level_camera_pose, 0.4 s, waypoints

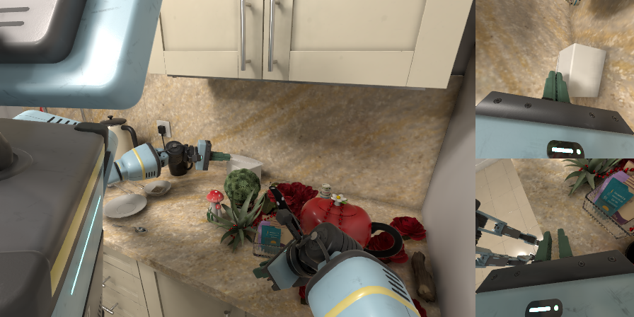R 48 472 443, -52 71 47, 67 0 74, 14. L -49 425 971, 96 20 22, -19 98 -4, 1. Camera 555, -1 41 91, 100 1 0
R512618361448571547567500574014 L488606493596520522481598496001

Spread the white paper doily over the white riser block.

L486616493595520522481598496000
